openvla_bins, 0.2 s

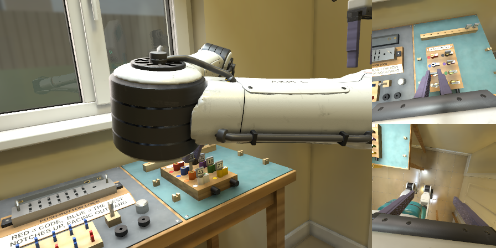R 510 -179 719, 9 97 22, 83 -19 52, 128. L 12 81 656, -17 80 57, 83 -20 52, 23. Base. Camera 1174, -9 -97 -22

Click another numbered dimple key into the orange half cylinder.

128 128 128 128 128 128 255 129 130 128 128 128 128 0 128 128 128
